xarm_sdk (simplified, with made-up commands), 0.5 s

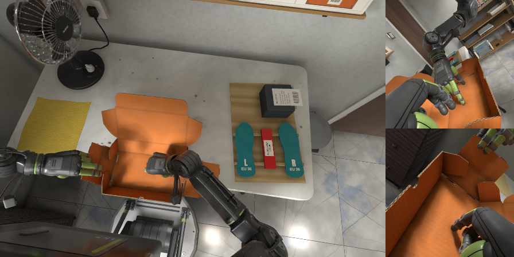R 275 -56 15, 1 1 -100, 4 100 1, 62, tips 15 -7 124, 15 97 126, 6 43 71, -10 40 63, -22 39 57. L 229 154 113, 6 -37 -93, -18 91 -37, 48, tips 15 -15 124, 23 -77 125, 6 -77 125, -10 -41 66, -22 -39 60. Base. Camera 173 -187 809, 35 4 -94, 14 -99 1
right.set_servo_cartesian([274.6, -56.5, 15.2, 179.5, 0.5, 177.8])
right.set_gripper_position(550)
right.move_thumb(15.0, -6.7, 124.5)
right.move_index(14.7, 97.4, 125.5)
right.move_middle(6.2, 43.4, 70.6)
right.move_ring(-9.9, 40.0, 63.1)
right.move_little(-21.7, 39.2, 57.2)
left.set_servo_cartesian([229.3, 153.6, 112.8, -158.0, -0.5, -169.0])
left.set_gripper_position(421)
left.move_thumb(15.1, -14.9, 124.3)
left.move_index(23.5, -77.4, 125.0)
left.move_middle(6.3, -77.5, 125.0)
left.move_ring(-9.8, -40.6, 66.1)
left.move_little(-21.6, -39.1, 60.1)
base.move(0.0, 0.0, 0.0)

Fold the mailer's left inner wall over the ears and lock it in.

right.set_servo_cartesian([274.3, -59.5, 5.7, 179.5, 0.2, 177.9])
right.set_gripper_position(520)
right.move_thumb(14.5, -4.1, 125.0)
right.move_index(15.1, 96.2, 126.0)
right.move_middle(6.2, 43.5, 70.5)
right.move_ring(-9.9, 40.1, 63.0)
right.move_little(-21.3, 39.2, 57.9)
left.set_servo_cartesian([233.8, 113.8, 124.5, -164.0, -0.5, -168.7])
left.set_gripper_position(393)
left.move_thumb(14.7, -17.5, 124.3)
left.move_index(23.4, -77.3, 124.9)
left.move_middle(6.2, -78.2, 124.8)
left.move_ring(-9.8, -40.6, 66.2)
left.move_little(-21.4, -39.2, 60.2)
base.move(0.0, -0.1, 0.0)
